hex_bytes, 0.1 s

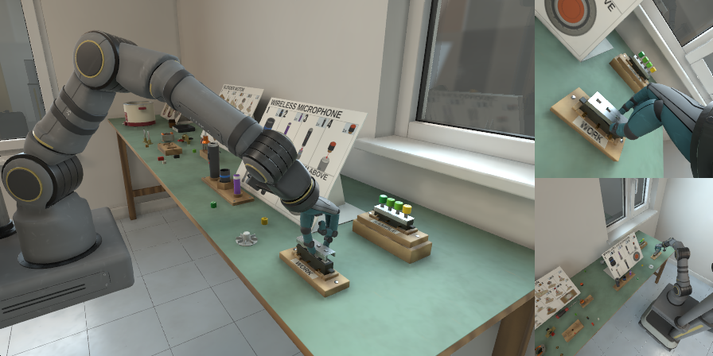R 94 319 539, 3 100 -1, 87 -2 50, 11, tips 12 21 104, 13 52 106, 6 38 53. Base. Camera 379, 0 33 94, 100 1 0

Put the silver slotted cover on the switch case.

7F67F980E7FE8017E4FFF800800800800800800800800800800800800
